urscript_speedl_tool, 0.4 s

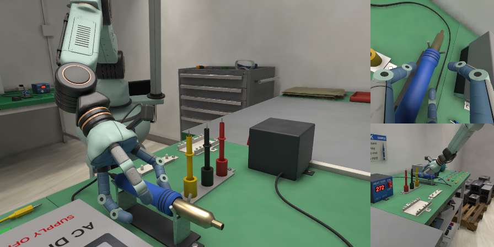R -72 228 373, 56 68 -47, -64 0 -76, 72, tips 0 -44 147, 38 22 147, -38 22 146. Base. Camera 288, -1 26 97, 100 3 0

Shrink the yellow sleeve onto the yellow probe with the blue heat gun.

speedl(in_tool([0.000, 0.001, 0.000, 0.00, 0.00, 0.00]), a=5)
rq_move(143)
set_thumb([0.000, 0.014, 0.001])
set_index([-0.011, -0.006, 0.002])
set_middle([0.010, -0.005, 0.000])
set_base([0.000, 0.000, 0.000])
